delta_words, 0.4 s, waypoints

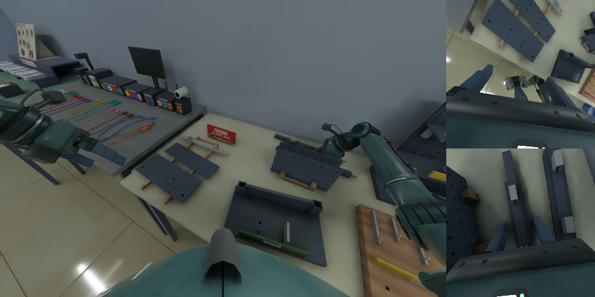R 396 483 472, -42 87 27, 55 0 84, 54. L -294 267 252, 34 91 25, 93 -29 -21, 110. Base. Head 0 42. Camera 477, 0 67 74, 100 0 0

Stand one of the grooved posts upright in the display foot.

R down 4 tipaway 0
